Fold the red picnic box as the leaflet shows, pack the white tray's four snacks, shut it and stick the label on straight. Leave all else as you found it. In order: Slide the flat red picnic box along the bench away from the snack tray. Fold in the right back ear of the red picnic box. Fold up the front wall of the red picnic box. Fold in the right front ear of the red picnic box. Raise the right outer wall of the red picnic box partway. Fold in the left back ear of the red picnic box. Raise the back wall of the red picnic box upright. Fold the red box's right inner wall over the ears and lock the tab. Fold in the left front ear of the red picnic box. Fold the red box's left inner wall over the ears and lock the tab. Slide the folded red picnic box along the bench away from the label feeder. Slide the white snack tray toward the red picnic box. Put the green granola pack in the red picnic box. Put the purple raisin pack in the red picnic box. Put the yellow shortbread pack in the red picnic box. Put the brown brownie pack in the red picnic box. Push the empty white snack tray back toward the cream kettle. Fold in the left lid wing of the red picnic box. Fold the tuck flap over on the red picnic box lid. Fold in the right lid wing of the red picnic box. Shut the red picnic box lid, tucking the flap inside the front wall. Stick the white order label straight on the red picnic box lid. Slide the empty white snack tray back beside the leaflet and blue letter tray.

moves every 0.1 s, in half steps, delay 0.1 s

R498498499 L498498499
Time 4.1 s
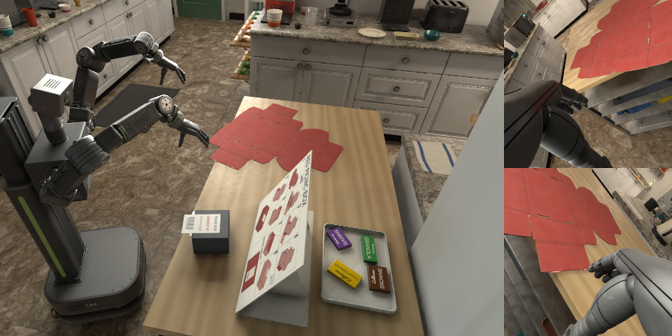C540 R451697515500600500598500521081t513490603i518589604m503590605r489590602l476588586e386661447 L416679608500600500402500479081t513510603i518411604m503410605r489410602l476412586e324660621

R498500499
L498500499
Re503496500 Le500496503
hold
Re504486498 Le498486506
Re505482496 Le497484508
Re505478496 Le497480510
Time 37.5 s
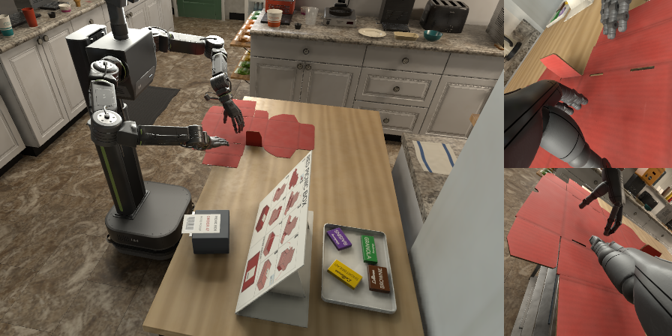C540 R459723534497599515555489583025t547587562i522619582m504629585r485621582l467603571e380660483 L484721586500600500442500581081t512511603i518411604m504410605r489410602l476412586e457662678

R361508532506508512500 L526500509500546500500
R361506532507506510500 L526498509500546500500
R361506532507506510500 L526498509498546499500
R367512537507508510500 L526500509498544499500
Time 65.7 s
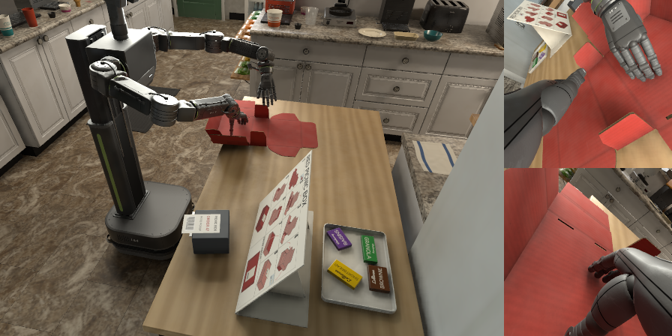C540 R489723588502600503538497592081t513489603i518589604m504589605r489590602l476588586e428662517 L522700616507600500496500600023t546413562i522382585m504371586r485378582l467399574e458656677

L499500502
hold
Rm499501502 Li500501500
Rt501501500 Li500498497
Lt509506504i500501501m500502502r500501502
Rt501501500m499501501 Lt519527517i499509508m501511509r501518514l500505504
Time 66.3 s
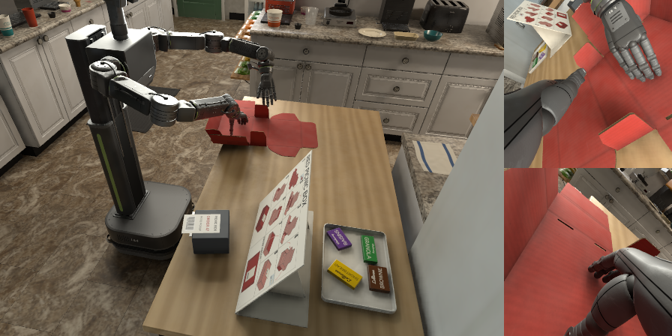C540 R489723587502600503538497592081t513490603i518589604m504589606r489590602l476588586e428662517 L522700616507600500496500600023t547413562i522383586m504371586r485378582l467398574e458656677

Rt501502500 Lt512553532i499517513m501524516r504562516l505534515
Lt483571537i498524515m501529516r506582485l513562499
Lt451572525i499517509m501527510r505563461l514559471
Rt501503501 Lt458547511r503525460l504532464
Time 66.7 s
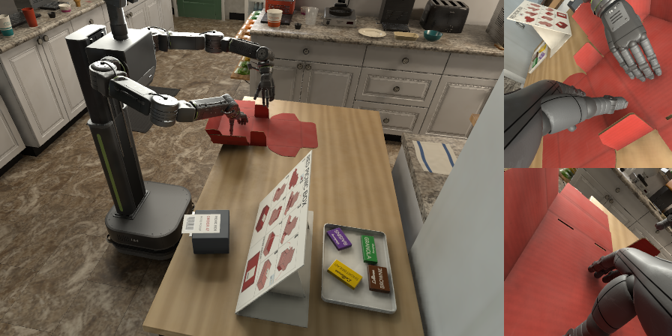C540 R489723587502600503538497592081t513490603i518589604m504590606r489590602l476588586e427662517 L522700616507600500496500600059t553474600i520406602m505399603r490455586l477450584e458656677

Rt501504501 Lt472525499r501504481l505507478
Rm499501500 Lt488510497r500500493l503500494
Ll502500496
Rt500503500
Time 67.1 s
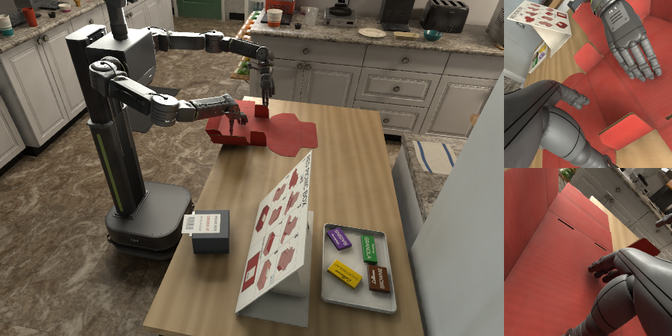C540 R489723587502600503538497592081t513491603i518589604m504590605r489590602l476588586e428662517 L522700616507600500496500600081t514509604i520413605m505410605r492466556l481468553e458656677

Ll501500498
Rt500503501
Rt500504501
Rm499500501
Rt500504501
hold
Rm499500502
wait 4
Rt500503501
hold
hold
Rt500503500
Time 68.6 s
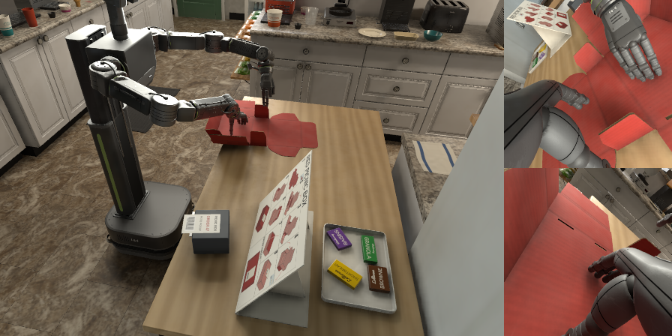C540 R489723587502600503538497592081t513491603i518589604m503590605r489590602l476588586e428662517 L522700616507600500496500600081t513511603i520412605m505410605r491466556l482468550e458656677

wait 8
L500504500t500491502i500504501m500504500
L500508500t500490502i500505501m500505500
L500512500t500491501i500504500m500505500
Rm498500501 L500512500t500495500i500500499m500505500
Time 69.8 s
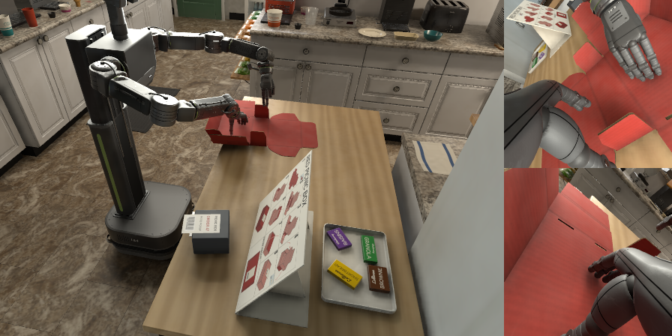C540 R489723587501600502538497592081t513492603i518589604m503590605r489590602l476588586e428662517 L522701616507600500496500600071t513501605i519420607m505415605r491466556l482468550e458656677

L500512500t500497500i501498499m500505500
L502512501t500496500i501497498m500505500
L502512501t500495500i500496498m500505500
L500512500i500496498m500505500
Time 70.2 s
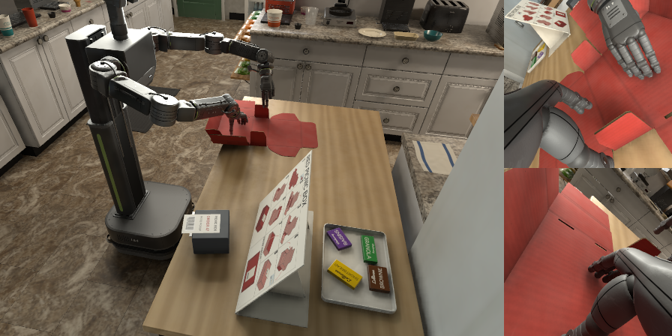C540 R489723587501600502538497592081t513492603i518589604m503590605r489590602l476588586e428662517 L522703616507600500496500600064t513497605i520421607m505420605r491466556l482468550e458657677

Rm499499500 L501512498t500496500i500492498m500505500e500498493
L501512498t500496500m500505500
Rt501502501 L500512500t500496500m500505500
L500512500t500496500m500505500
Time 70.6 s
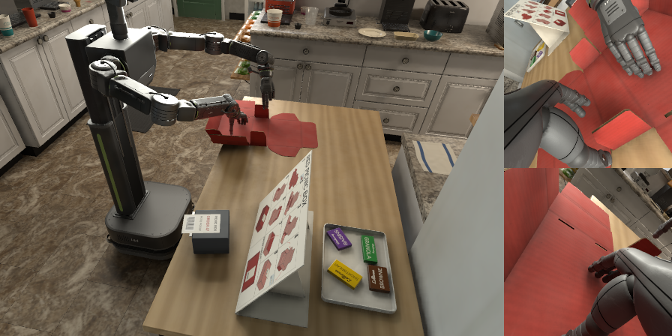C540 R489724588501600502538498592081t513491603i518589604m503589604r489590602l476588586e428661517 L522705615507600500496500600059t513492605i520414605m505427605r491466556l482468550e458657676

Rm499500502 L500512500t500496500m500505500
L500512500t500496500m500505500
L500512500t500497500m500505500
L500512500t500497500m500505500
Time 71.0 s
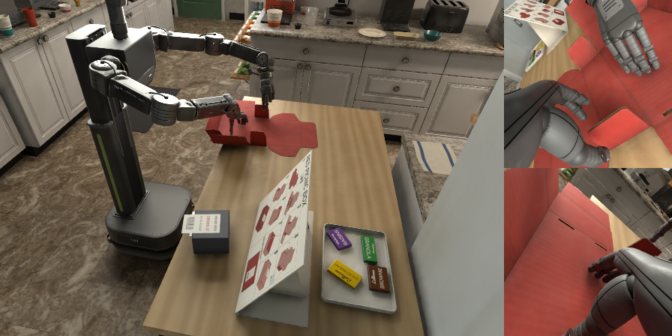C540 R489723588501600502538498592081t513491603i518589604m503589605r489590602l476588586e428661517 L522707615507600500496500600051t513488605i520413605m505434605r491466556l482468550e458658676

L500512500t500497500m500505500
L500512500m500505500
L500512500t500497500m500505500
L500512500t500497500m500505500
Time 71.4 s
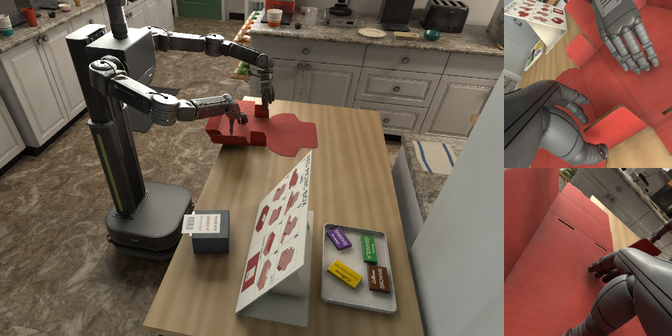C540 R489723588501600502538497592081t513491603i518589604m503589605r489590602l476588586e428661517 L523709615507600500496500600046t513485605i520413605m505439605r491466556l482468550e458659675

L500512500t500497500m500505500
L500512500t500497500m500505500
Rm499501502 L500512500t500497500m500505500
L501512498t500497500m500505500
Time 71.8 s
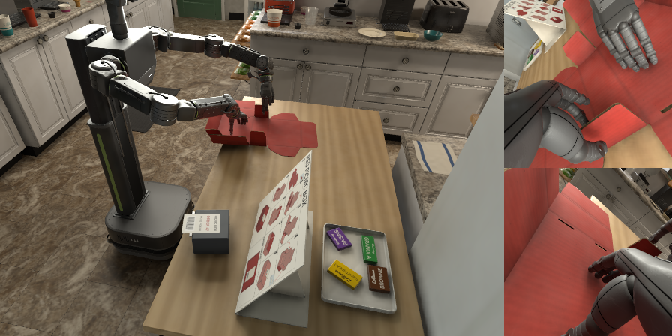C540 R489723588501600502538497592081t513491603i518589604m503589605r489590602l476588586e428661517 L523711615507600500496500600039t513481605i520413605m505445605r491466556l482468550e458660675

L501512498t500497500m500505500
L500512500t500497500m500505500
Lt500496500m500505500
Lt500496500m500506500
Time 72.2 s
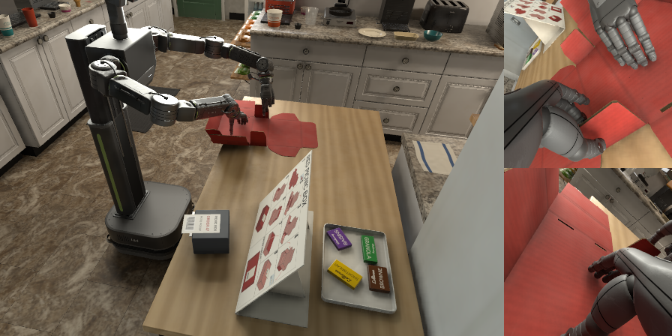C540 R489723587502600503538497592081t513492603i518589604m503590606r489590602l476588586e428661517 L523713614507600500496500600033t513478605i520413605m505452606r491466556l482468550e458661674

Lm500506500
Rm499501500 Lt500497500
Lt500496500
Lt499496500
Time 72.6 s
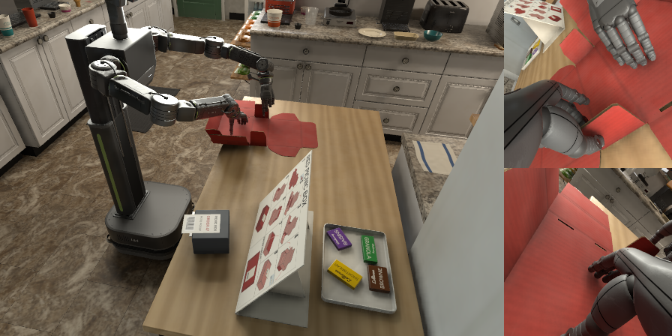C540 R489723587501600502538497592081t513492603i518589604m503590605r489590602l476588586e428661517 L523713614507600500496500600026t513474605i520413605m505458606r491466556l482468550e458661674

Lt499499500
Lt500495498i500502501m500504498r500500499
L489492502500500493500t501490496i500505501m499507496r500500497l500500498
L476484502501500486500t502486495i500507502m499508495l501500498
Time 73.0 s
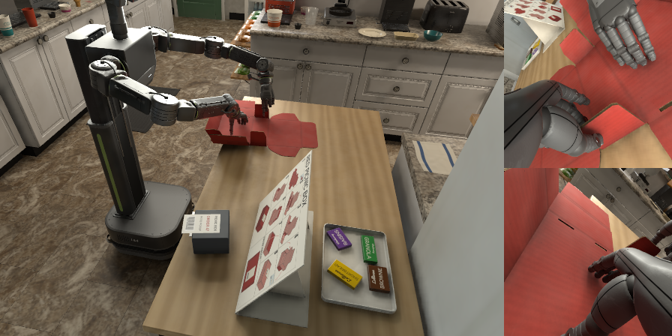C540 R489723588501600502538498592081t513491603i518589604m503590605r489590602l476588586e428661517 L522713614508600500496500600021t513471604i520416606m505458606r491466554l482468550e457661675

L463478503501500478500l501500498
Rt500502500 L456476503500500476500t502489496i500503501m500509495r500500498l501500498
L453480500500498476500r500500498
L451484499500498476500r500500498l500500498e483474557
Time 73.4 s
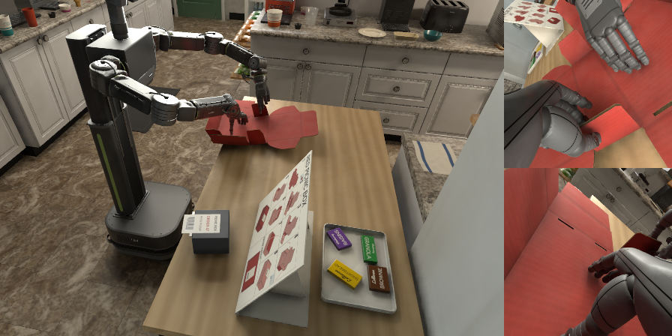C540 R489723588501600502538498592081t513491603i518589604m504590605r489590602l476588586e428661517 L518710615519598501496500600018t511470604i520421607m507458605r492466552l483468547e455660684

Rt500503501 L450490498501494478500t504489496i499501500m497509495r500500498l500500498e482476551
L450494498501492478500
Rm498501502 L448500497501488481500r500500498l500499498
L448506497502486484500
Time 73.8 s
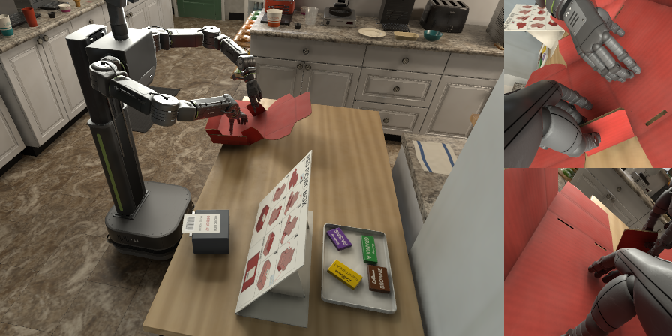C540 R489723588501600502538498592081t513491603i518589604m504590605r489590602l476588586e428662517 L510708615533594503492500600017t511470603i519422607m504458606r492466550l482467545e452656694

L452512495502482487500
Rt500502500 L455516494500480490500t505490497r500499499l500499499
Rm498501501 L457522494499478494500
L460524493500478497500
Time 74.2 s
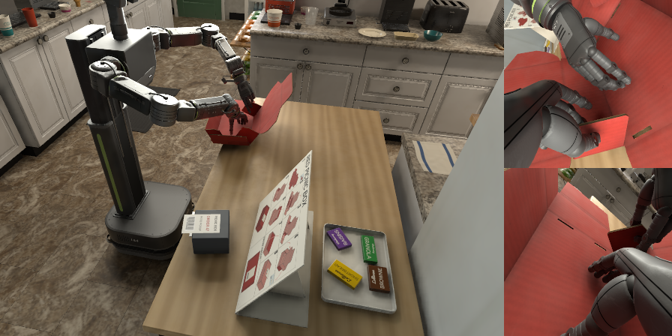C540 R489723587501600502538497592081t513492603i518589604m504590606r489590602l476588586e428662517 L502710614540591508481500598017t511470604i519422607m504458605r492466548l482466544e450655699

Rt500502501 L472518494500484500500
L487512498500490500500r500499499l500499499
Rm497501501
Rt500502500
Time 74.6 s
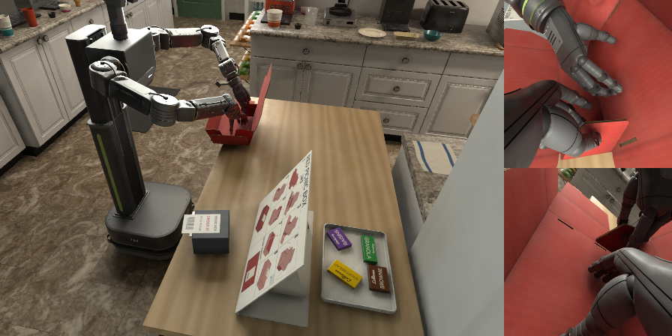C540 R489723588501600502538497592081t513492603i518589604m504590606r489590602l476588586e428662517 L498712613540591510474500597017t512470604i519422607m504458605r492465547l482465543e449657699

Rm497501500
hold
hold
hold
hold
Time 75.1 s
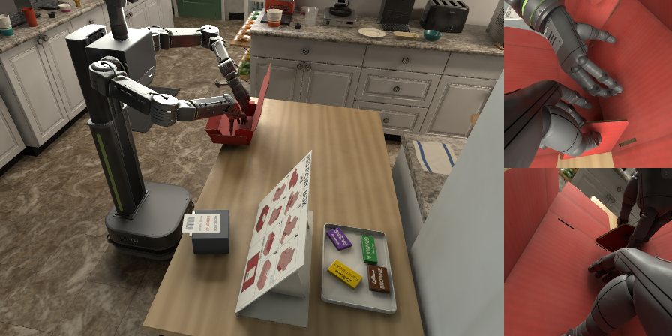C540 R489723587501600502538498593081t513492603i518589604m503590605r489590602l476588586e428662517 L498712613540591511474500597017t512470604i519422607m504458605r492465547l482465543e449657699

hold
Rt501502500
hold
hold
hold
Rm498500502
hold
hold
Lm500510494r499499500
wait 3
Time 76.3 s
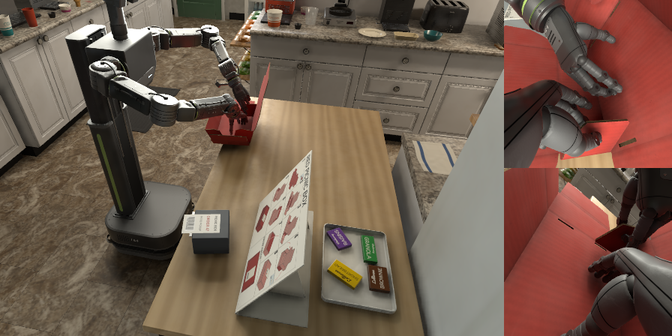C540 R489723587501600502538497593081t513492603i518589604m504590605r489590602l476588586e428662517 L498712613540591511474500597017t513470604i519422607m507459605r491464547l482465543e450657699

hold
Rm497500501
hold
hold
hold
Rm497499501
hold
hold
Lt504489496m497511494
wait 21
R498490496496504502500e503486502 Lt505489496
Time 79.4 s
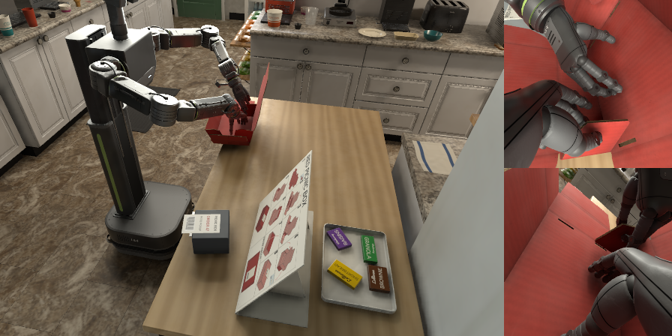C540 R489723588501600502538497593081t513492602i518589604m503590605r489590602l476588586e428662517 L498712613540591511474500597017t513470604i519421607m506459605r491464547l481465543e450657699

R497462490498508503500e497470490
R493424475505518504500t501500501m498498501e481448464 L499502502
R483392458512528504500t500497501m501500500
R474382444519534504500t499496500m502500499
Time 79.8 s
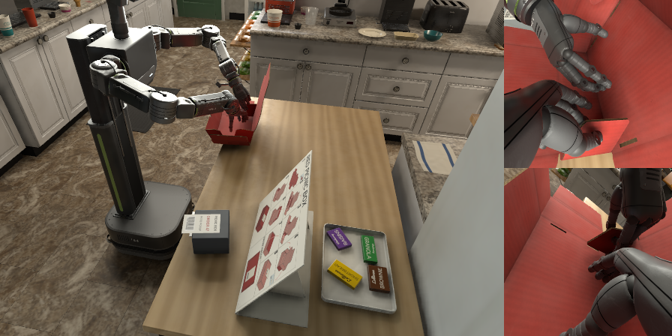C540 R488717585500600503543497590081t514493603i518589604m501589606r489590602l476588586e427658515 L499712613540591510474500597017t514470604i519421607m506459605r491464547l481465543e449656699

R468386435522538504500
R458406428524540505500
R448426422524542505500
R437444420524542505500e399474424
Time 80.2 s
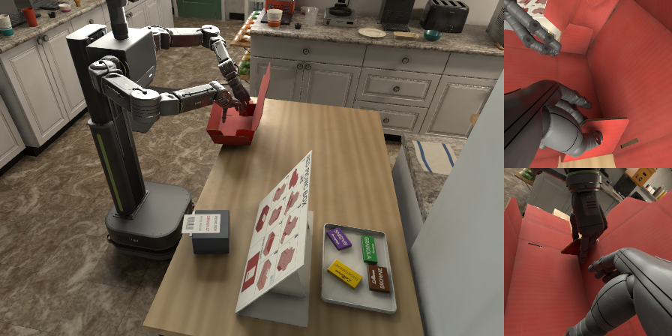C540 R483699575500599516562488577081t513489603i518589604m503589605r489590602l476588586e416649502 L498712613540591510474500597017t514470604i519421607m506459605r491464547l481465543e449656699

R433452419524542505500e388484426
R431456418524542505500e384490435
R431458415524542505500
R430464410524542505500
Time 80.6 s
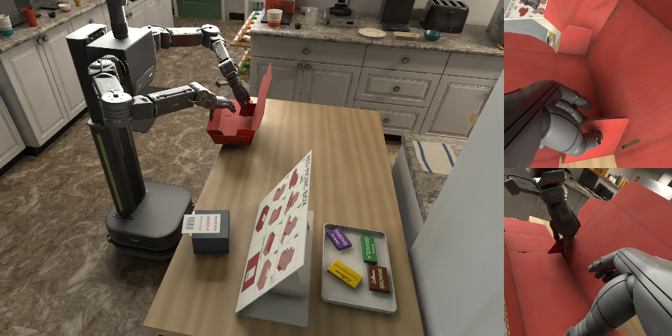C540 R473690561504596529579480558081t513489603i518589604m503589605r489590602l476588586e398646489 L498712613540591510474500597017t514470604i519421607m506459605r491464547l481465543e449656699

R433468402522540504500
R445482388516530505500
R458500378512520504500
R472518371 Lt503490497
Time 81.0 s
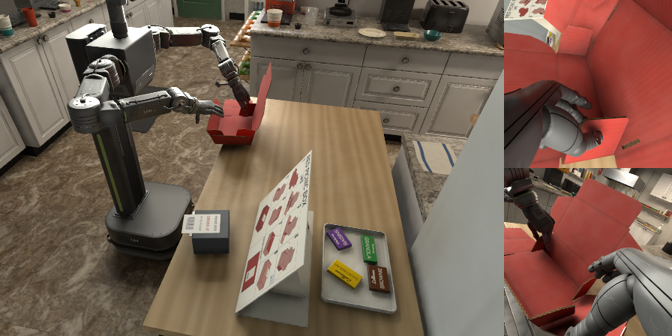C540 R463685544509592539590476537081t513489603i518589604m503589605r489590602l476588586e376647482 L498712613540591510474500597017t514470604i519421607m506459605r491464547l481465543e449656699

R483534374503506502500
R491564407
R495592449
R498594499
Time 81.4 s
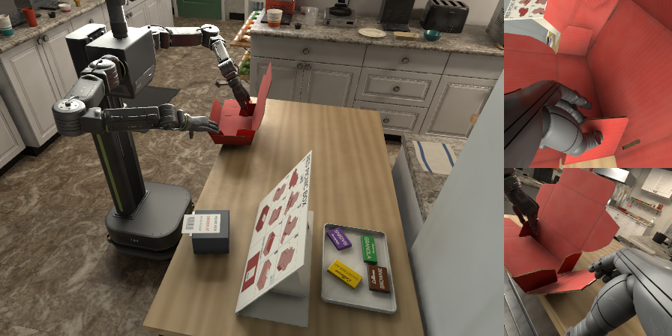C540 R460692525509591541591476533081t513489603i518589604m503589605r489590602l476588586e364649481 L498712613540591510474500597017t514470604i519421607m506459605r491464547l481465543e449656699

R501574536
R503540564
R503514581
R503498591e542496501 Lt498488496i500501500m499506496
